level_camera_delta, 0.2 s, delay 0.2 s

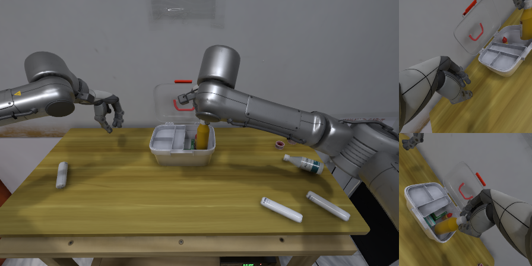R 17 330 519, 15 98 15, -35 -9 93, 16, tips 16 34 134, 26 67 136, 7 65 135, -12 47 60. L -278 362 519, 0 100 0, -36 0 -93, 18, tips 16 -34 134, 25 -68 136, 6 -68 136, -11 -44 72. Base. Head 5 37. Camera 1274, 0 60 80, 100 0 0

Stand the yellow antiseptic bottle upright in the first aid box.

R500547500500500500485t501517494i498488496m500495497r500500500 L500500500500500500501t500500500i500500500m500500500r500501500 B500500500 E500500
